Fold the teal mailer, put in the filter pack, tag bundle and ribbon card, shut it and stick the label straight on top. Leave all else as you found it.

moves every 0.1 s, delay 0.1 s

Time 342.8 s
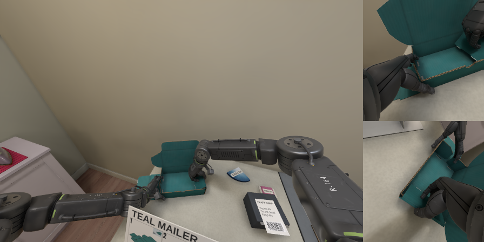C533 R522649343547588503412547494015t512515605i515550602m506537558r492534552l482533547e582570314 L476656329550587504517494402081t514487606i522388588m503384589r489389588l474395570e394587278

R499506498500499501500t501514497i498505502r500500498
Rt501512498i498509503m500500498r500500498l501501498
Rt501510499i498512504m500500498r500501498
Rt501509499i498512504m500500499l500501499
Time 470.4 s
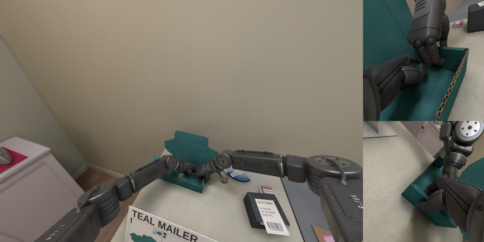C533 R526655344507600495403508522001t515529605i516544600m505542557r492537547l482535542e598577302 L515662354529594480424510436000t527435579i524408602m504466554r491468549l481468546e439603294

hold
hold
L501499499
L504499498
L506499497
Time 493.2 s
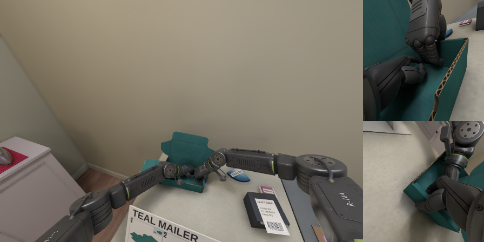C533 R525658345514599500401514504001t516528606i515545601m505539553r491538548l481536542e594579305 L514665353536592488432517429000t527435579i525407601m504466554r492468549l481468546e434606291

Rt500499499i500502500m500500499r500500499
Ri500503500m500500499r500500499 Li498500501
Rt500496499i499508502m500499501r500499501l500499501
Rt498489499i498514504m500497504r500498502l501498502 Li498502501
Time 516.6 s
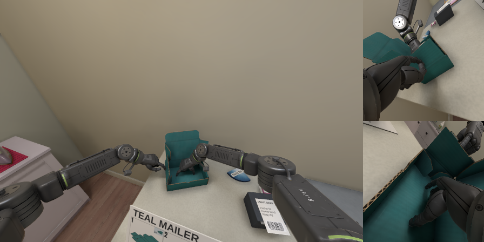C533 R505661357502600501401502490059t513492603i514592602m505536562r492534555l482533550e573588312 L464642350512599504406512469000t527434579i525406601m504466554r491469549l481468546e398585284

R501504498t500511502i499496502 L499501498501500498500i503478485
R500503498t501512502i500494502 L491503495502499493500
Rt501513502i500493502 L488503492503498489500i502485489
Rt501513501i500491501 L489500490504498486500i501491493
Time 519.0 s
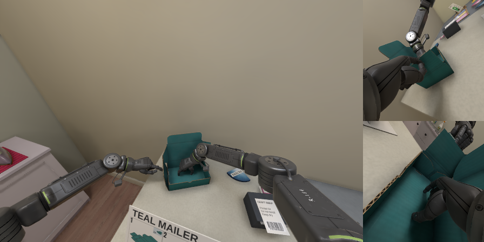C533 R504660357500600500401500490038t513505605i513576606m505536562r492534555l482531546e573589312 L462640346537592513413539470000t527434579i524411603m504466554r491469549l481468546e392593272

Li500497499
hold
Li501497499
Li501497499
L504499500i501496499
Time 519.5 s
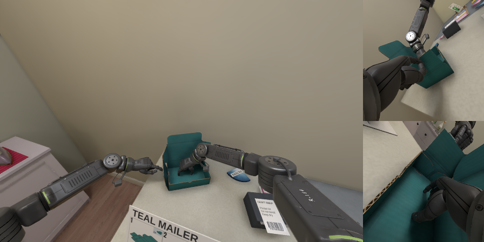C533 R504660357500600500401500490038t513505605i513576606m505536562r492534555l482531546e573588312 L462640346537592513413539470000t527434579i524410603m504466554r491469549l481468546e392593272

L510497500500500501500
L516496501500500502500i500496498
L519496501499500504500
L520498502498500507500e508489517
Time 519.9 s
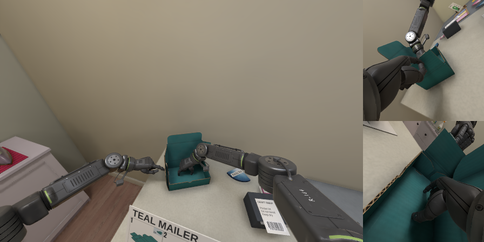C533 R504660357500600500401500490039t513505605i513576606m505536562r492534555l482531546e573589312 L464640346536593513413538470000t527434579i524409603m504466554r491469549l481468546e392592273

L519501502497500510500e509485520
L516503502497500510500i501497499
L512504502
Ri501501500 L509504501i502491497
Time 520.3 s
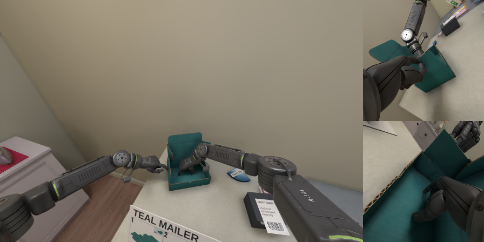C533 R504660358500600501401500490037t513505605i512574606m505536562r492534555l482531546e574589312 L470639347527596510409528469000t527434579i523416604m504466554r491469549l481468546e396588280

Ri501500500 Li502489497
Li502486496
Li502484496
L500503499i502482495
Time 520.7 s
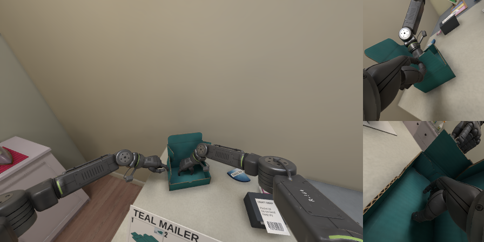C533 R504660358500600500401500490037t513505605i512574606m505536562r492534555l482531546e573589312 L471640347526596509409527468000t527434579i523420604m504466554r491469549l481468546e396588280

L488503498500500499500i503481495
L476505496501499496500i503480494
L466507494502497494500i503480492
L460509491502494494500i502485492
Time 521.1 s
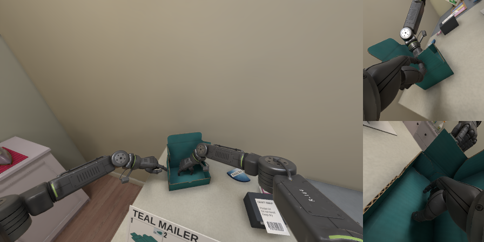C533 R504660357500600500401500490037t513506605i513576606m505536562r492534555l482531546e573589312 L466641346528595510410530468000t527434579i525405601m504466554r491469549l481468546e394589277

Rt500499500i501497500 L456510488502491495500
R502502499 L456507486501487497500i500498498e476496466
R502491499 L460501484500483500500i499500500e474484468
R509485500 L469491483498480504500i498510505e474472473
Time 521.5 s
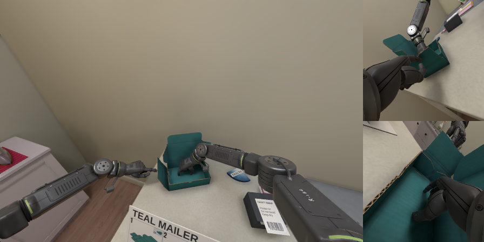C533 R504660357500600500401500490037t513506605i513576605m505536562r492534555l482531546e573588312 L451643342532594516416535459000t527434579i526396596m504466554r491469549l481468546e387590266

R524489503500499500500i500499500 L484478483496478506500i498511506
R535501504500498500500i500501500 L497468482495478506500i499508504
R529513503 L506462483495478505500i500504502
R515518501e496507498 L508465486496480504500i500502501
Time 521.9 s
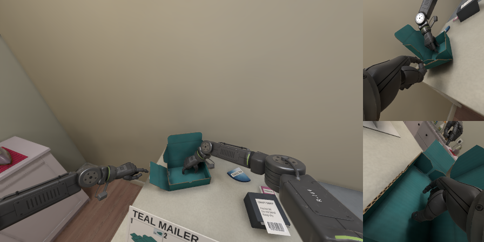C533 R511658358501600500401501489037t513506605i513574606m505536562r492534555l482531546e578586311 L445636336521596518427528438000t527434579i524406601m504466554r491469549l481468546e378579257

R504513500 L505477492498486503500
hold
hold
hold
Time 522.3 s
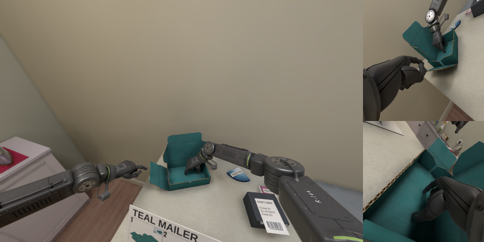C533 R513660360500600500401500488037t513505604i514574606m505536562r492534555l482531546e577588311 L446629334515597519436524427000t527434579i524408602m504466554r491469549l481468546e376574256

hold
L518503505500495500500
L535505510500490500500
L549507515500486500500
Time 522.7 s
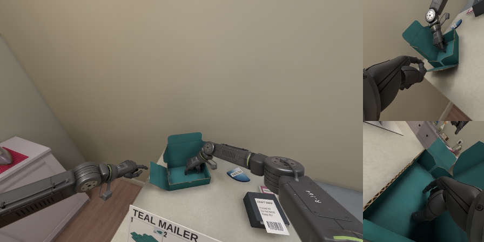C533 R513660360500600500401500488037t513505604i514574606m505536562r492534555l482531546e577588311 L449630335515597519438524425000t527434579i524408602m504466554r491469549l481468546e377575257

L551506517500484500500
L547506518500485500500
L540505520501488500500
L528503523501492500500
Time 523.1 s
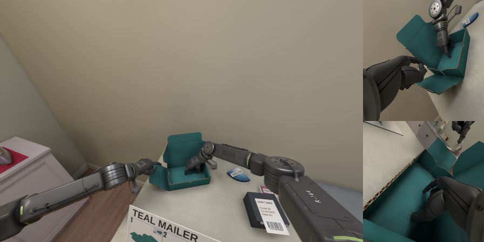C533 R513660359500600500401500488037t513505604i514574606m505536562r492534555l482531546e577588311 L465632341512597520452523415000t527434579i524408602m504466554r491469549l481468546e386587268

L515502525501497500500e519505521
L497501522500501500500
L482501519500505500500
L474501520500507500500
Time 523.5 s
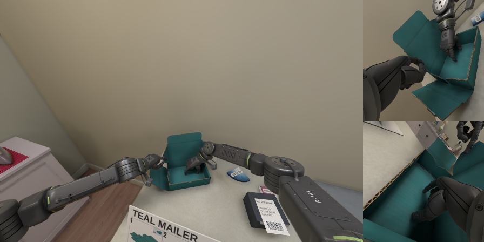C533 R513661359500600500401500488037t514506604i514574606m505536562r492534555l482531546e577588311 L469633348511597521455524414000t527434579i524408602m504466554r491469549l481468546e392590275

L473501524500509500500
L478502529500509500500
L483503533500509500500
L491504535500509500500
